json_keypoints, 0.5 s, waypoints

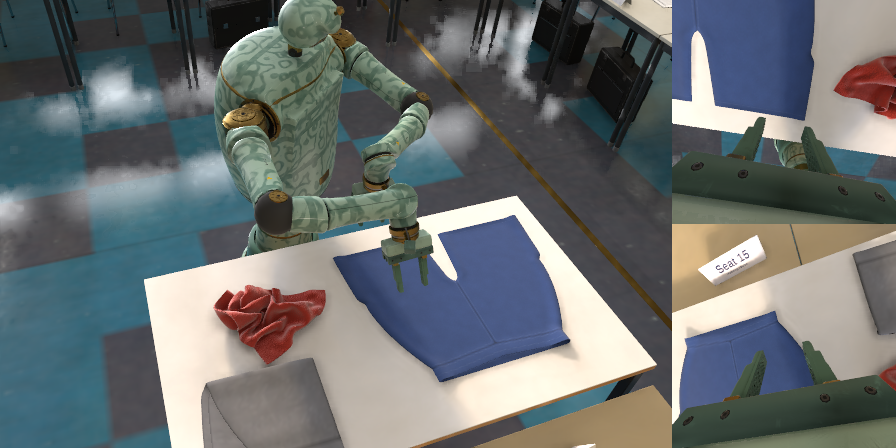R 550 -311 1047, 36 -24 -90, -71 -70 -9, 51. L 358 -122 1010, -1 0 -100, -72 -69 0, 51. Base. Camera 775 -1240 2150, -30 65 -70, 89 46 4
{"right": {"points": [506.9, -281.3, 1155.4, 575.4, -285.7, 1050.8, 525.1, -335.4, 1044.0]}, "left": {"points": [359.2, -122.3, 1130.3, 332.7, -146.7, 1010.4, 383.9, -97.6, 1010.1]}, "base": [0.0, 0.0, 0.000]}

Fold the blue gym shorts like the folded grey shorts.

{"right": {"points": [505.7, -281.4, 1155.9, 574.4, -285.7, 1051.3, 524.1, -335.4, 1044.5]}, "left": {"points": [358.1, -122.3, 1130.6, 331.8, -146.6, 1010.7, 383.1, -97.5, 1010.5]}, "base": [4.2, -2.1, 0.028]}
